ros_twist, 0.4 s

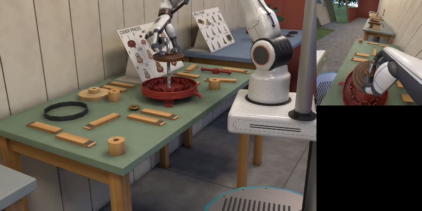R 494 -131 952, -38 22 -90, 45 89 2, 20, tips 25 38 154, 24 95 157, 9 64 89, -15 61 80, -31 60 72. Base. Camera 10 1393 1302, 32 -88 -34, -95 -32 -3

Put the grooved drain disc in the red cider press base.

twist: {linear: {x: 0.003, y: 0.004, z: -0.144}, angular: {x: 0.00, y: 0.00, z: 0.00}}
gripper: {position: 0.005}
thumb: {thumb_x: 0.000, thumb_y: 0.000, thumb_z: 0.000}
index: {index_x: 0.000, index_y: 0.000, index_z: 0.000}
middle: {middle_x: 0.000, middle_y: 0.000, middle_z: 0.000}
ring: {ring_x: 0.000, ring_y: 0.000, ring_z: 0.000}
little: {little_x: 0.000, little_y: 0.000, little_z: 0.000}
cmd_vel: {linear: {x: 0.000, y: 0.000}, angular: {z: 0.000}}
